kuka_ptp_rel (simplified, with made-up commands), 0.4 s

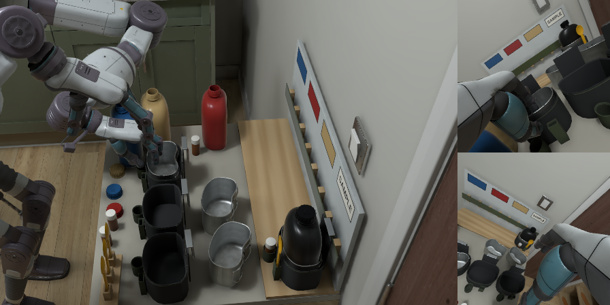R joints 141 78 -78 127 -94 90 -132, 569 -347 443, 0 0 -100, 100 0 0, 119, tips 21 -14 152, 30 130 154, 6 130 155. L joints 100 19 -98 131 12 -115 106, 564 -84 93, 36 4 -93, -92 -11 -36, 23, tips 22 -37 154, 29 -80 155, 6 -80 155. Torso joints 417. Base. Camera 816 -1060 1102, -2 71 -70, 100 4 1

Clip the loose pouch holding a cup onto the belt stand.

R: PTP_REL {A1 -0.15, A2 -0.26, A3 -0.14, A4 -0.47, A5 -0.14, A6 -0.13, A7 -0.19}
L: PTP_REL {A1 1.11, A2 -0.51, A3 -1.99, A4 -0.85, A5 0.34, A6 0.41, A7 2.02}
L: GRIP(5.0)
L: SET_thumb({thumb_x 0.2, thumb_y -5.6, thumb_z 0.1})
L: SET_index({index_x 0.0, index_y 7.2, index_z 0.1})
L: SET_middle({middle_x 0.0, middle_y 7.3, middle_z 0.1})
SET_torso({t1 -0.9})
